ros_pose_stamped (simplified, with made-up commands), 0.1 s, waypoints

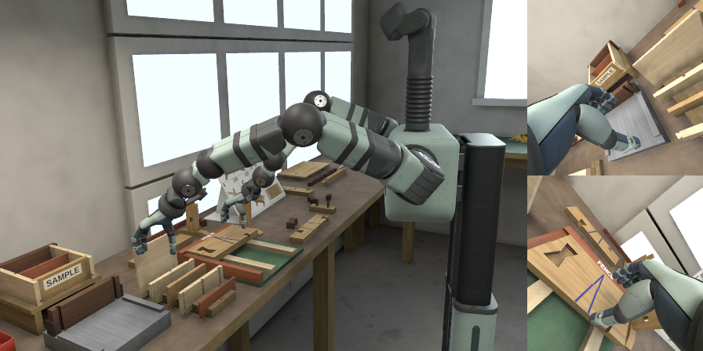R 610 -89 120, 10 -3 -100, 95 -30 10, 66, tips 13 0 105, 18 79 106, 3 79 106, -11 80 102. L 672 322 201, 1 0 -100, -100 2 -1, 64, tips 13 -1 104, 18 -77 105, 3 -77 105, -11 -78 102. Base. Camera 169 1245 642, 23 -94 -25, -97 -23 -4
right_pose: {position: {x: 0.6100, y: -0.0887, z: 0.1200}, orientation: {x: 0.806, y: 0.589, z: 0.031, w: 0.039}}
right_gripper: {position: 0.0662}
right_thumb: {thumb_x: 0.0128, thumb_y: 0.0004, thumb_z: 0.1049}
right_index: {index_x: 0.0179, index_y: 0.0792, index_z: 0.1056}
right_middle: {middle_x: 0.0030, middle_y: 0.0793, middle_z: 0.1059}
right_ring: {ring_x: -0.0107, ring_y: 0.0796, ring_z: 0.1021}
left_pose: {position: {x: 0.6716, y: 0.3221, z: 0.2008}, orientation: {x: -0.700, y: 0.714, z: -0.001, w: 0.004}}
left_gripper: {position: 0.0636}
left_thumb: {thumb_x: 0.0127, thumb_y: -0.0010, thumb_z: 0.1044}
left_index: {index_x: 0.0176, index_y: -0.0773, index_z: 0.1054}
left_middle: {middle_x: 0.0034, middle_y: -0.0772, middle_z: 0.1052}
left_ring: {ring_x: -0.0105, ring_y: -0.0778, ring_z: 0.1020}
base: {forward: 0.0000, left: 0.0000, turn_left: 0.000}

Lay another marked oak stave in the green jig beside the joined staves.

right_pose: {position: {x: 0.6107, y: -0.0901, z: 0.1888}, orientation: {x: 0.807, y: 0.590, z: 0.018, w: 0.025}}
right_gripper: {position: 0.0806}
right_thumb: {thumb_x: 0.0128, thumb_y: -0.0096, thumb_z: 0.1039}
right_index: {index_x: 0.0179, index_y: 0.0875, index_z: 0.1054}
right_middle: {middle_x: 0.0030, middle_y: 0.0893, middle_z: 0.1059}
right_ring: {ring_x: -0.0107, ring_y: 0.0886, ring_z: 0.1021}
left_pose: {position: {x: 0.6710, y: 0.3225, z: 0.2009}, orientation: {x: -0.696, y: 0.718, z: 0.000, w: 0.006}}
left_gripper: {position: 0.0637}
left_thumb: {thumb_x: 0.0130, thumb_y: -0.0010, thumb_z: 0.1043}
left_index: {index_x: 0.0175, index_y: -0.0772, index_z: 0.1053}
left_middle: {middle_x: 0.0035, middle_y: -0.0774, middle_z: 0.1052}
left_ring: {ring_x: -0.0105, ring_y: -0.0780, ring_z: 0.1020}
base: {forward: 0.0000, left: 0.0007, turn_left: 0.000}
